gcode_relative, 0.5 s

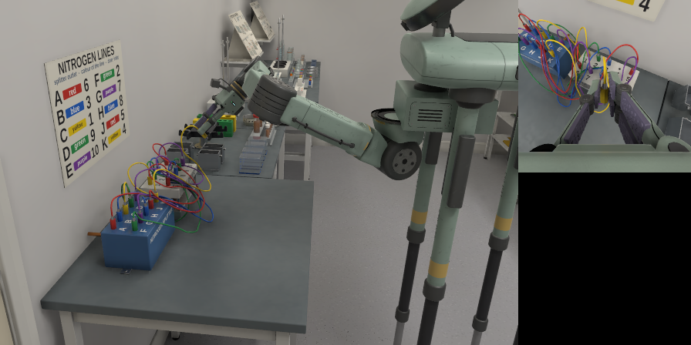R 779 -172 1004, 66 32 -68, 44 -90 1, 12. Base. Camera 417 1201 1443, 12 -91 -38, -99 -14 1

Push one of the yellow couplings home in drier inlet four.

G91 G1 X80.5 Y8.1 Z9.9 A9.2 B-20.4 C-14.8 S0.2
